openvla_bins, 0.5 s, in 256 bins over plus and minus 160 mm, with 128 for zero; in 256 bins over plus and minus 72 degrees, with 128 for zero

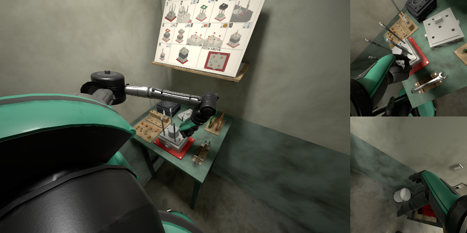R 567 191 -24, 4 75 66, 70 -49 51, 96, tips 15 -12 123, 21 106 124, 4 106 125, -13 107 122, -28 104 102. L 86 97 550, 26 82 51, 78 14 -62, 0, tips 32 -78 95, 29 -105 123, 5 -40 64, -10 -38 59, -22 -37 55. Base. Head 45 39. Camera 553, -4 -75 -66

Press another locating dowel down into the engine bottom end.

128 128 128 128 128 128 255 128 128 128 128 128 128 128 128 128 128 128 128 128 128 128 125 121 122 128 128 128 0 128 128 128 128 124 126 128 128 128 128 128 128 128 128 128 128 128 128 128 128
